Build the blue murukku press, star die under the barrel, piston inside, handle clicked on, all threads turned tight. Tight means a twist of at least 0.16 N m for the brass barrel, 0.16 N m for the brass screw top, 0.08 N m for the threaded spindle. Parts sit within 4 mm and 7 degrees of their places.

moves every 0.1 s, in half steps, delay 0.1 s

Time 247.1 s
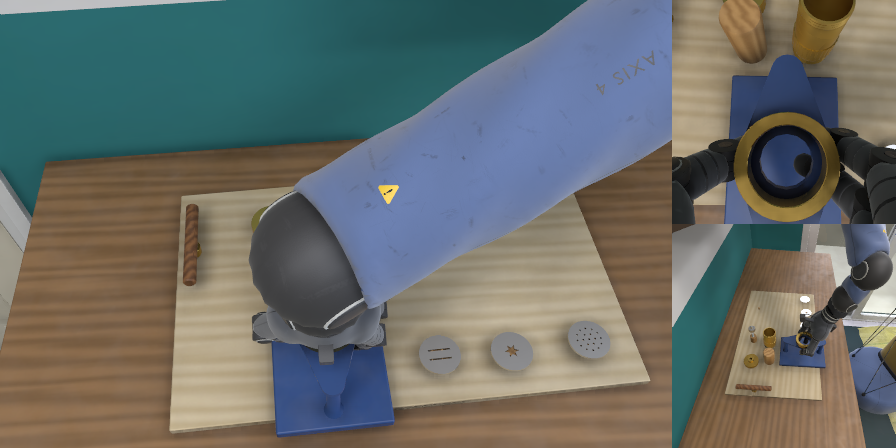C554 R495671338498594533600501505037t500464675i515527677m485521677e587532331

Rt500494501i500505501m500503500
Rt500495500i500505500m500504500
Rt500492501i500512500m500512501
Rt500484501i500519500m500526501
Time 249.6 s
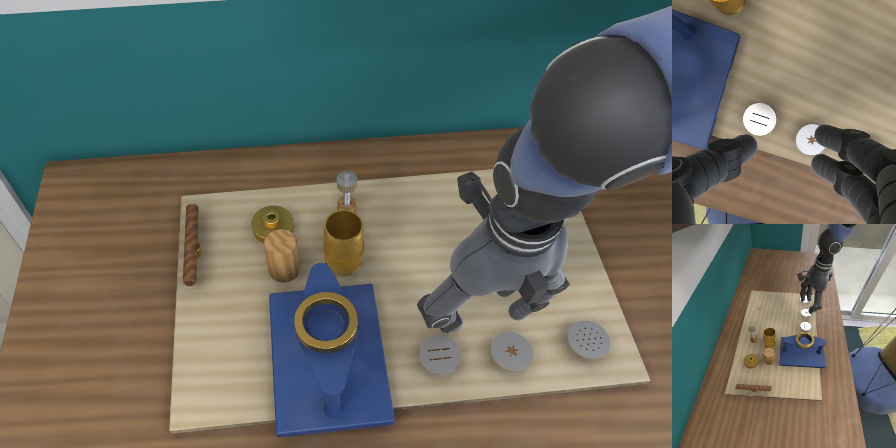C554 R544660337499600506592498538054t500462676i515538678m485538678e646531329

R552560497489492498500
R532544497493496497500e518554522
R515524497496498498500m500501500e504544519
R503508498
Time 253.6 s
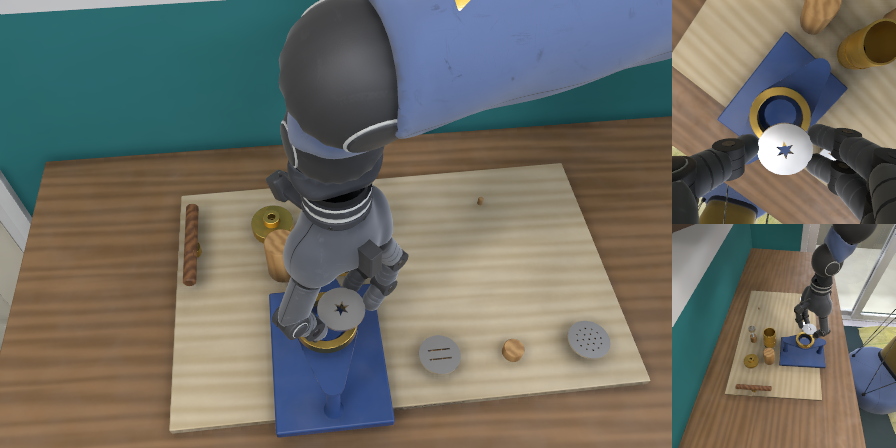C554 R499650335500600500574500567044t500465677i515532679m485532678e604527331

hold
R499502496
hold
hold
hold
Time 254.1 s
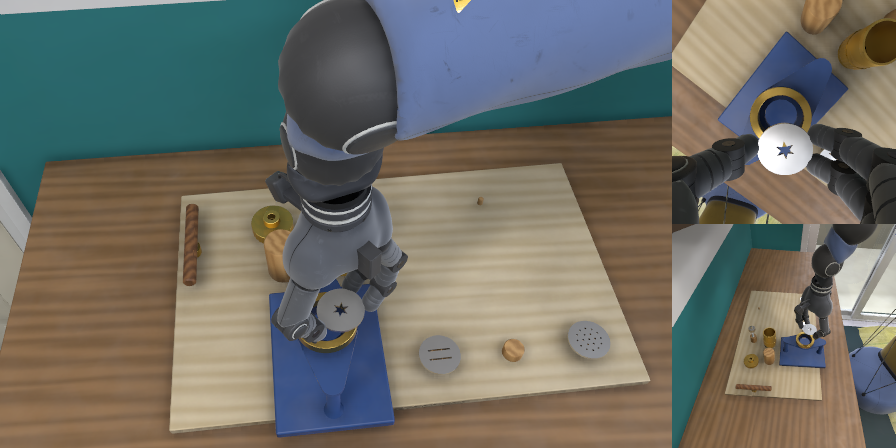C554 R499650335500600500574500567044t500465677i515532679m485532678e604527331

R482512506
R468524513
R473532510
R490530503
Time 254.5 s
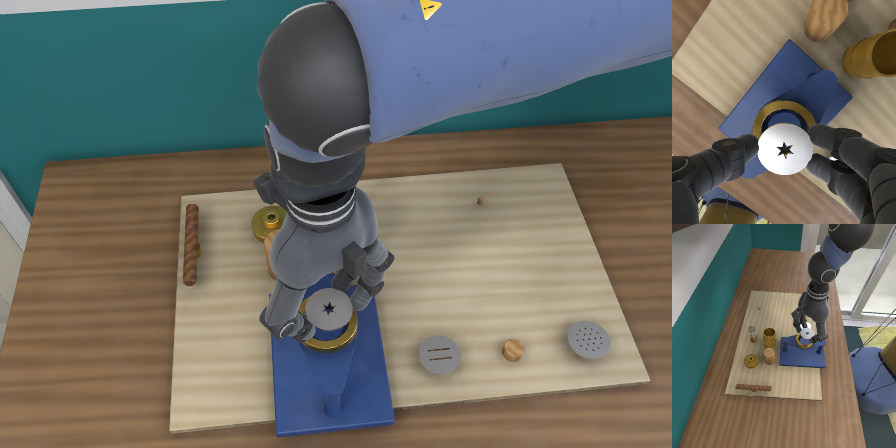C554 R495654338500600500574500567044t500465677i515532679m485532678e599530332

R500520497
hold
hold
hold
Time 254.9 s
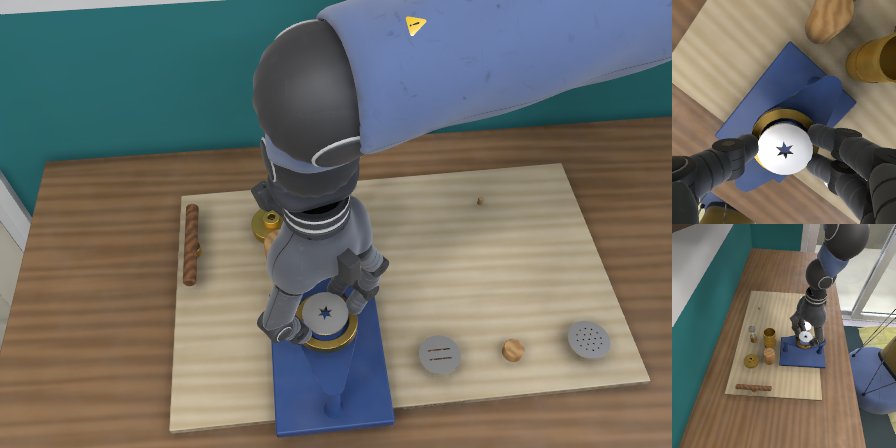C554 R495656338500600500574500567044t500465677i515531678m485532678e599532333

Rt500504499i500497500
Rt500501500i500499500m500499500
Rt500499500i500501500m500501500
Rt500498500i500502500m500502500
Rt500497500i500504500m500504500
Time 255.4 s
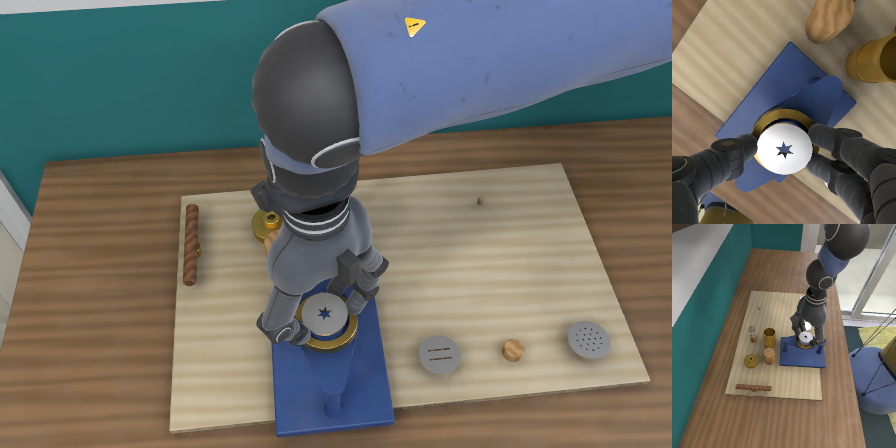C554 R495656338500600500574500567047t500463677i515532678m485533678e599532333

Rt500496500i500505500m500505500
Rt500497500i500505500m500505500
Ri500504500m500504500
Ri500503500m500503500
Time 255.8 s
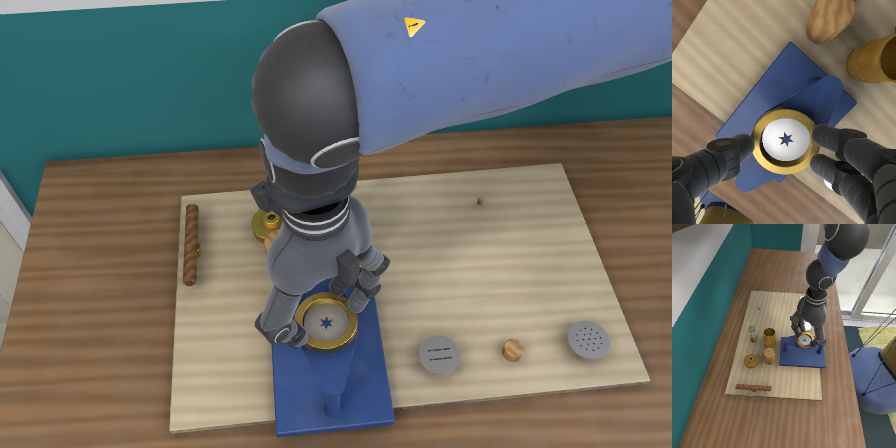C554 R495656338500600500574500567055t500460677i515536678m485538678e599532333

Ri500503501m500501500
Rm500499500
Rt500501499i500501500
Rt500501500i500499500
R499498498
R498482501502504499500
R501468512503510500500t500498500i500502500m500502500
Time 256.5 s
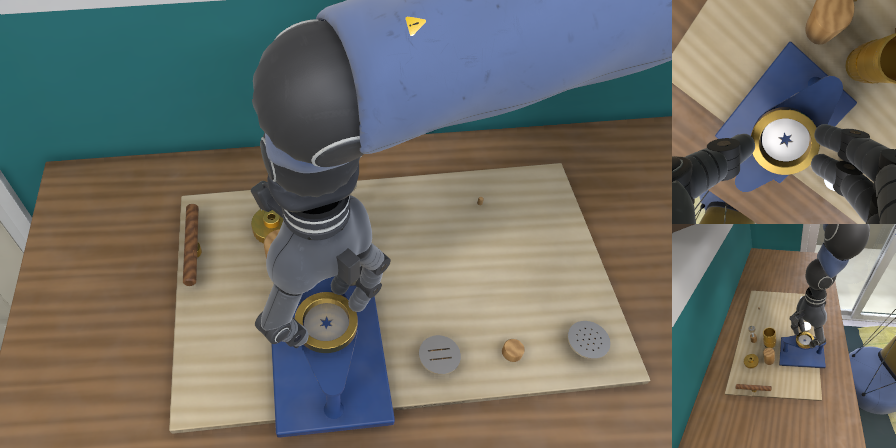C554 R495655338500600500575500566054t500461677i515538678m485538678e599531332

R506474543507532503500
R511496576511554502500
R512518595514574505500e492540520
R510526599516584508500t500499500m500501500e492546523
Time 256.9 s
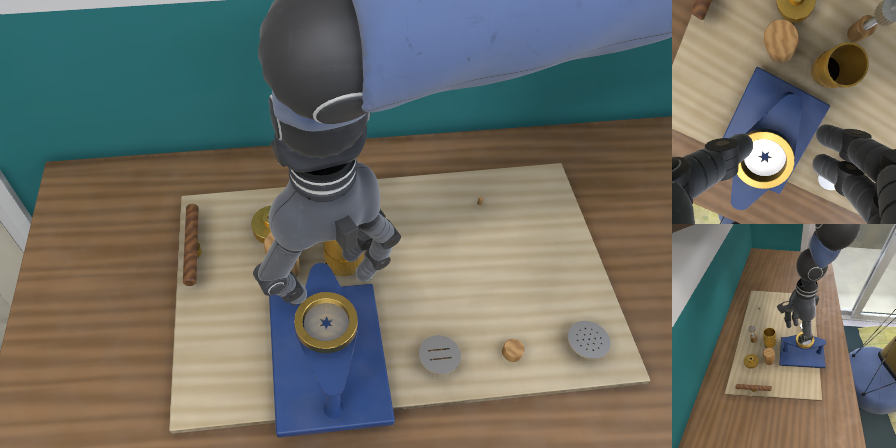C554 R497653352499600506593498536058t500459677i515540678m485539678e602533333

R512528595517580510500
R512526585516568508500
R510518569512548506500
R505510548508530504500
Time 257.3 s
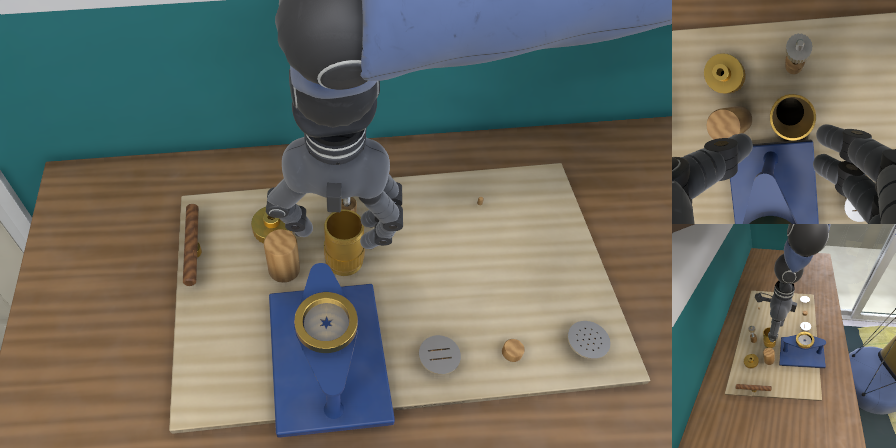C554 R499658371499599515599503488059t500459677i515540678m485540678e603539337

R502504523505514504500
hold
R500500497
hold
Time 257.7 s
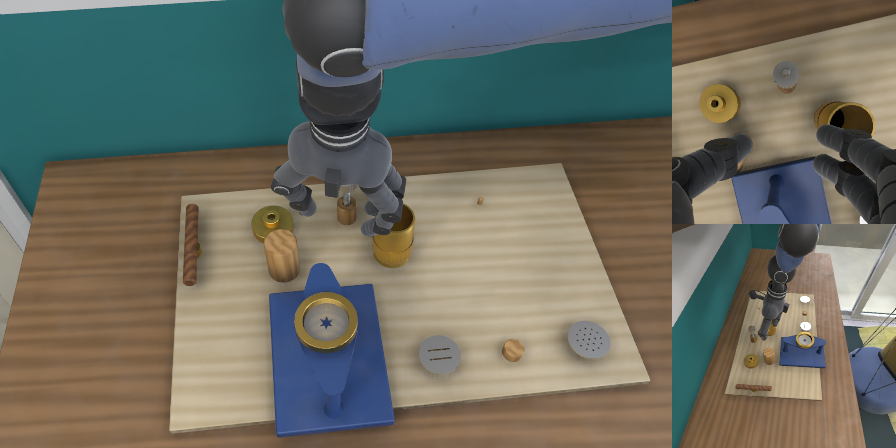C554 R500659375498598517598505482059t500458677i515540678m485540678e604541337

R503500498502498499500
R519494499503492498500
R540486501508486497500
R564486503515476497500e545490497
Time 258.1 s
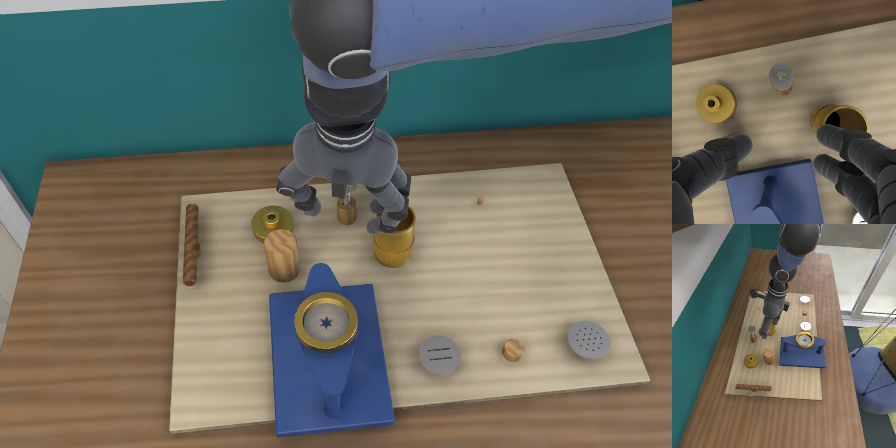C554 R504658375499598520599504487059t500458677i515540678m485540678e608539337

R577492504520468493500
R565506505517472493500
R543516501509482496500
R520516500505492496500
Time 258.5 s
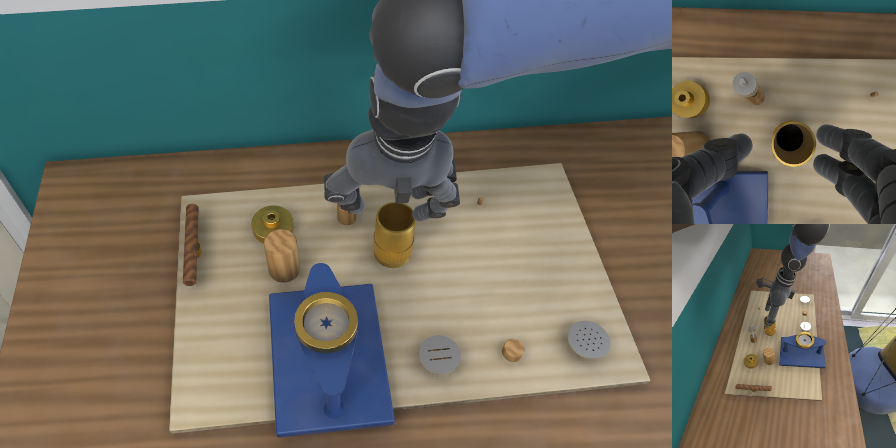C554 R517658377497595531600501506059t500458677i515540678m485540678e620536335

hold
hold
R499498496500500500500
R500502497
